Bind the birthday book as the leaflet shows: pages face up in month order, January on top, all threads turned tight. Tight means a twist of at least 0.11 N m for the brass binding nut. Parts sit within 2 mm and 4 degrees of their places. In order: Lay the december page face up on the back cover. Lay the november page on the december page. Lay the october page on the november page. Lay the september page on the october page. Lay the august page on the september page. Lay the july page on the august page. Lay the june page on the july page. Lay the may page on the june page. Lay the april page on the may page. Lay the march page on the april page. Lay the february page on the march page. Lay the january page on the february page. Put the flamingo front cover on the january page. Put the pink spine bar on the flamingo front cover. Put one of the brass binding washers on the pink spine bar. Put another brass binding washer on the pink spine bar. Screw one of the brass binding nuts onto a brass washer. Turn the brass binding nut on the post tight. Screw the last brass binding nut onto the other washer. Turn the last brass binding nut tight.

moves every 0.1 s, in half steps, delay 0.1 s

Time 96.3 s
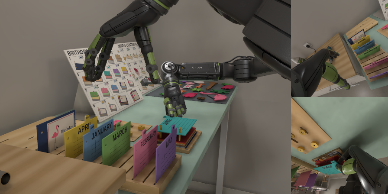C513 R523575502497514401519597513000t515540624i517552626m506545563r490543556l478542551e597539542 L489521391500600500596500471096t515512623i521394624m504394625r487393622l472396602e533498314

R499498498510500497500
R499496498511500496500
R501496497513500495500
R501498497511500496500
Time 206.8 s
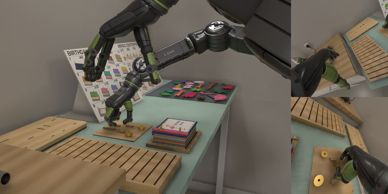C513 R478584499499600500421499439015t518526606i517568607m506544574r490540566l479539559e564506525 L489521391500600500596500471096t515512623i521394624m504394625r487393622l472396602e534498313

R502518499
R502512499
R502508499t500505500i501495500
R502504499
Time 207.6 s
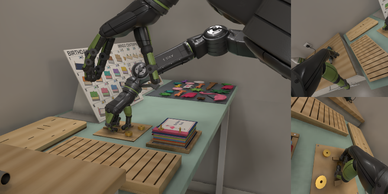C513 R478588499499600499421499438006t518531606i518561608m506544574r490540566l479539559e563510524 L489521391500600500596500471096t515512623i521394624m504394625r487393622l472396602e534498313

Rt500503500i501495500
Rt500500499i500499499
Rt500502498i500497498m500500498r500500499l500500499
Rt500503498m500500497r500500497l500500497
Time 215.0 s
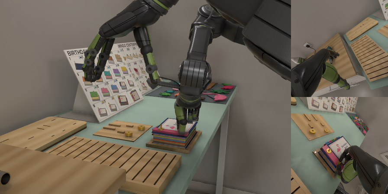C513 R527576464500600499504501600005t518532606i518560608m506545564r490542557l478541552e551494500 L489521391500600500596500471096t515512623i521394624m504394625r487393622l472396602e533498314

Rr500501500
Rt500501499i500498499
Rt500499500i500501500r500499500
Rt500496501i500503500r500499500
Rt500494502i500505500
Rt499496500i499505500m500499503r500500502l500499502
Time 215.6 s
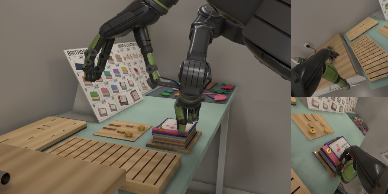C513 R527576464500600499504501600008t518530607i518562608m506545564r490541558l478541552e551494500 L489521391500600500596500471096t515512623i521394624m504394625r487393622l472396602e533498314

R501498502
Rt500500499
Rm500500504r500500502l500500502
R503492501m500500505l500500503
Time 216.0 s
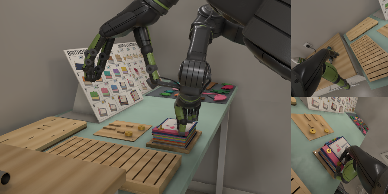C513 R526576464500600499504501600012t517527607i517566608m506544567r490541559l478540554e551494500 L489521391500600500596500471096t515512623i521394624m504394625r487393622l472396602e533498314

R503484501m500500505r500500502
R504474503m500500504r500500502
R504468503r500500502l500500502
R501468502r500500502
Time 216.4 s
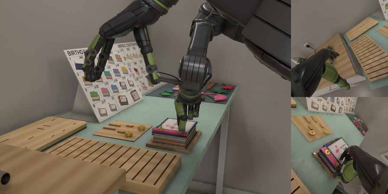C513 R527573464500600499504501600012t518528606i517566608m506544573r490541562l478540557e552492500 L489521391500600500596500471096t515512623i521394624m504394625r487393622l472396602e533498314

R501472502r500500502l501500501
R503482501r500500502
Rl501499501
Rr500499501
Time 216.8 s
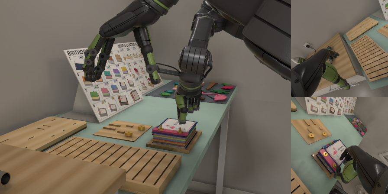C513 R527568464500600499504501600012t518528606i517566608m506544574r490541565l479540558e554489501 L489521391500600500596500471096t515512623i521394624m504394625r487393622l472396602e533498314

Rr500499501
hold
Rt500498504i499503505
Rt500489513i497515514
Rt501477517i497529516
Rt500468513i499532510
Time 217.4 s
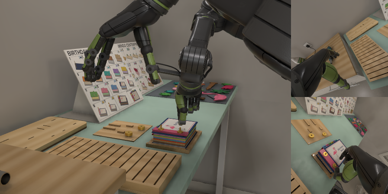C513 R527568464500600499504501600024t518521615i515576619m506544574r490540566l479539559e554489501 L489521391500600500596500471096t515512623i521394624m504394625r487393622l472396602e533498314

Rt500471504i501520502
Rt497483499i501510499
Rt497493498
hold
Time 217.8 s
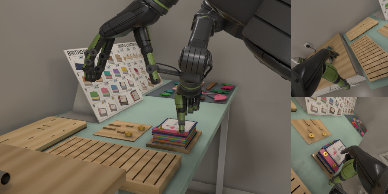C513 R527568464500600499504501600070t517489623i515604624m506544574r490540566l479539559e554489501 L489521391500600500596500471096t515512623i521394624m504394625r487393622l472396602e533498314

Ri500501500
R502498503500498500500t499508501i500496501
R496496509501490502500t500517502i500489502
R489496518501480502500t500516501i500488501
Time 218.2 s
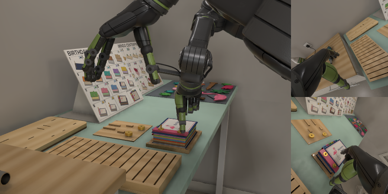C513 R526568465500600499502501600064t515493624i515601625m506544574r490540566l479539559e554489501 L489521391500600500596500471096t515512623i521394624m504394625r487393622l472396602e533498314

R482496526500472500500t500512500i500493499
R477498533498466501500t500511499i500497498
R475498537498462501500t500513500i500493499
R475496537501460502500t500513500i500488500
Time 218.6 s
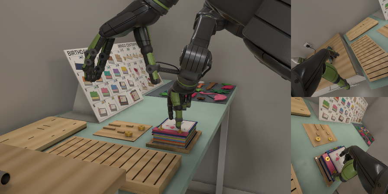C513 R522567470500600499483501599043t515508624i515590625m506544574r490540566l479539559e557488506 L489521391500600500596500471096t515512623i521394624m504394625r487393622l472396602e533498314

R474494535501460502500t500509500i500487500
R476496534501462502500t500502500i500488500
R477496536501460502500t500501500i500495500
R475496537500460500500t500501500i500496500
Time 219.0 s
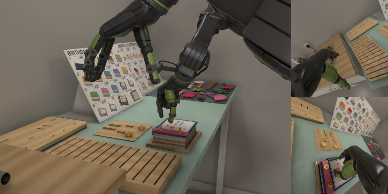C513 R516567478500600500451500587024t515520624i515575625m506544574r490540566l479539559e562488515 L489521391500600500596500471096t515512623i521394624m504394625r487393622l472396602e534498314

R475496537500462500500t500502500i500496500
R476496534501462502500i500498500
R477494533501462502500t500503499i500496499
R477494533498462501500t500501500i500501500e538502536
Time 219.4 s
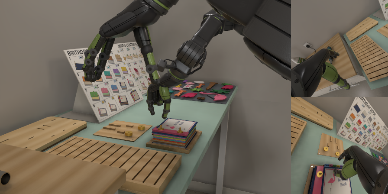C513 R510566486500600500428500569021t515522624i515571625m506544574r490540566l479539559e570488524 L489521391500600500596500471096t515512623i521394624m504394625r487393622l472396602e534498314

R477496536498460501500t500499500i500501500e538506534
R477496536501460502500e537508532
R477494536501462502500t500499500
R477496533500462500500
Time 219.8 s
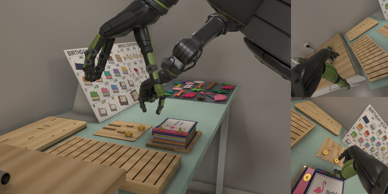C513 R504566493499600500411499545021t515522624i515572625m506544574r490540566l479539559e578489531 L489521391500600500596500471096t515512623i521394624m504394625r487393622l472396602e534498314

R477502533500460500500
R476512532501462502500e523536528
R479530528499470503500e509544520
R486546520498482501500e496538509
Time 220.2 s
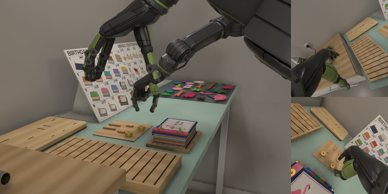C513 R499567500499600500402499518021t515522624i515572625m506544574r490540566l479539559e583494536 L489521391500600500596500471096t515512623i521394624m504394625r487393622l472396602e534498314

R492544509500490500500
R497532502
R500520500
R502508499
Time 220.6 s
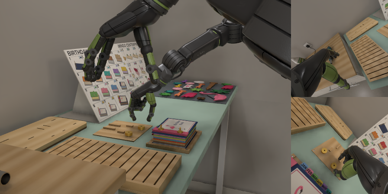C513 R497576502499600500401499512021t515522624i515572625m506544574r490540566l479539559e582500538 L489521391500600500596500471096t515512623i521394624m504394625r487393622l472396602e534498314

R502502499
hold
hold
hold
R502506499
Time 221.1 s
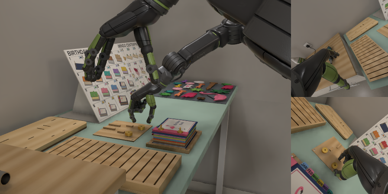C513 R497577502499600500401499512021t515522624i515572625m506544574r490540566l479539559e582501538 L489521391500600500596500471096t515512623i521394624m504394625r487393622l472396602e534498313

R502514499
R502520499
R502518499498502501500
R502514499
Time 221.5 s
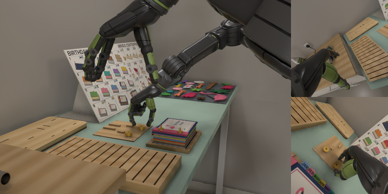C513 R497581502499600500401499512021t515522624i515572625m506544574r490540566l479539559e581502537 L489521391500600500596500471096t515512623i521394624m504394625r487393622l472396602e534498314

R502510499500500500500t500504500i500496500
hold
Rt500504500i500496500
Rt500504500i500496500
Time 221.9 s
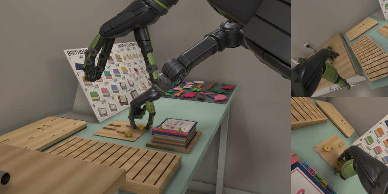C513 R497583502499600499401499512016t515525624i516569625m506544574r490540566l479539559e580504537 L489521391500600500596500471096t515512623i521394624m504394625r487393622l472396602e534498314

Ri500496500
Rt500503500i500496500
Rt500504500i500495500
Rt500502499i500497499
Rt500506498i500494498m500500498r500500499l500500499
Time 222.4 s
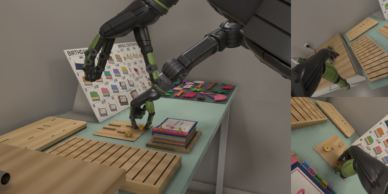C513 R497583502499600499401499512012t515528624i515565626m506544574r490540566l479539559e580504537 L489521391500600500596500471096t515512623i521394624m504394625r487393622l472396602e534498314

Rt500510497i501490497m500500497r500500497l500500497
Rt501511497m500500497l501500497
R501490502i502490497m500500497r500500497
R502480499m500500497r500500497l501501498
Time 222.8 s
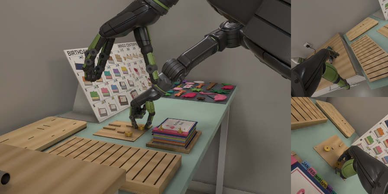C513 R497583502499600499401499512010t515529624i515564625m506544571r490540563l479539557e580504537 L489521391500600500596500471096t515512623i521394624m504394625r487393622l472396602e534498314

R503468496m500500497l500500498
R506458494500496500500m500500497r500500497l500500498
R509442488500492500500m500500497r500500497l500500498
R514430476500488500500e515460498
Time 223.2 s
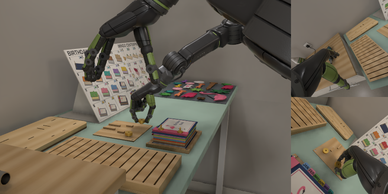C513 R497575501499600499401499510010t515529624i516564625m506544567r490540560l479540554e582501538 L489521391500600500596500471096t515512623i521394624m504394625r487393622l472396602e534498314

R525428451500478500500m500500497r500501498l500501498
R537436427500466500500
R544454411500458500500
R546474407500456500500m500501499r499501499l500501499
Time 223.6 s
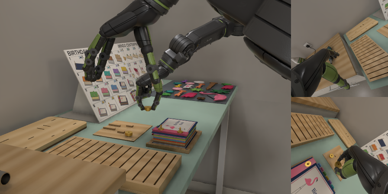C513 R503561489498600499400498491010t515529624i516564625m507544564r491541557l479541552e585493538 L489521391500600500596500471096t515512623i521394624m504394625r487393622l472396602e534498314

R543488414499458498500
R536494429499466498500
R523508455500478500500r500502499
R513520479500490500500e488504495
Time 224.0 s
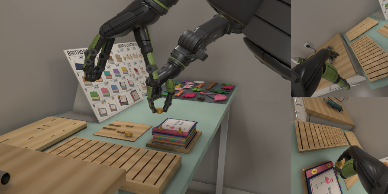C513 R511559472499600500407499463010t515529624i516564625m507545563r490541557l478542551e584491536 L489521391500600500596500471096t515512623i521394624m504394625r487393622l472396602e534498314

R507520492e492504498
R503510498e498502501
hold
R501498502
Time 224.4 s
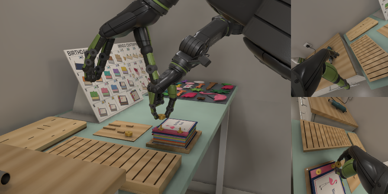C513 R512563470499600499408499461010t515529624i516564625m507545563r490543556l478542551e582492535 L489521391500600500596500471096t515512623i521394624m504394625r487393622l472396602e533498314

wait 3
R502500499
R503504496
R503508496t503511498
R502508499
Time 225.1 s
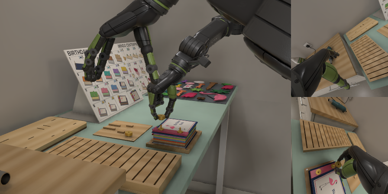C513 R512564470499600499408499461010t515529624i516564625m507545563r490543556l478542551e581492535 L489521391500600500596500471096t515512623i521394624m504394625r487393622l472396602e534498314

R503508501
R503508501
R503508501t500507498i500494498
R500506500t500504499i500496499m500500501r500500501
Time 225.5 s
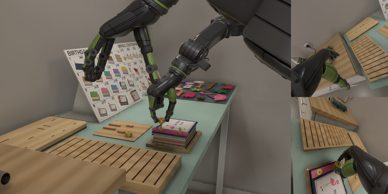C513 R512566469499600499408499461010t517529624i516564625m507545563r490543556l478542551e581494535 L489521391500600500596500471096t515512623i521394624m504394625r487393622l472396602e534498314

R502506499m500499502r500499502l500499501
R503506501t500504499m500499503l501499502
R503508501r500499502
R502496499
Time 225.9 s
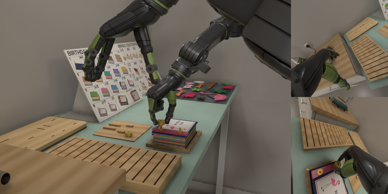C513 R512568469499600500408499461011t516529624i515565625m507544565r490542558l478541552e580495535 L489521391500600500596500471096t515512623i521394624m504394625r487393622l472396602e534498314

hold
hold
hold
hold
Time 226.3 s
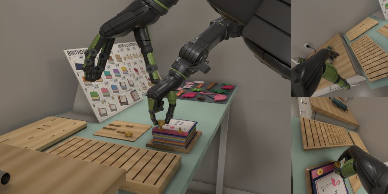C513 R512568469499600500408499461011t516528624i515565625m507544566r490542559l479541553e580495535 L489521391500600500596500471096t515512623i521394624m504394625r487393622l472396602e534498314

hold
R501498502
hold
R501500502
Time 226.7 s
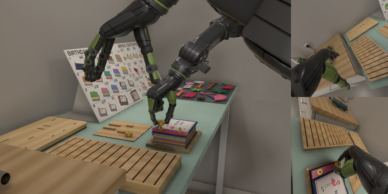C513 R512568469499600499408499461011t516528624i515565625m507544566r490542559l479541553e580495535 L489521391500600500596500471096t515512623i521394624m504394625r487393622l472396602e534498314

Rt499504499m500500501l500500501
R502500499
hold
R503500498
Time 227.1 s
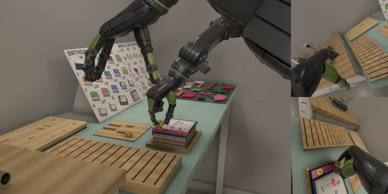C513 R512568469499600499408499461011t515528624i515564625m507544567r490542559l478541554e580495535 L489521391500600500596500471096t515512623i521394624m504394625r487393622l472396602e534498314

hold
R503500501
R504500503
hold
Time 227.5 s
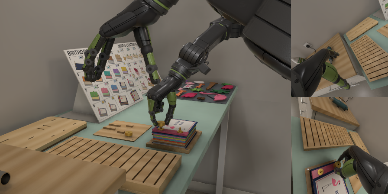C513 R512568469499600500408499461011t515528624i515564625m507544567r490542559l478541554e580495535 L489521391500600500596500471096t515512623i521394624m504394625r487393622l472396602e534498314

R501500502
hold
R500500500
hold
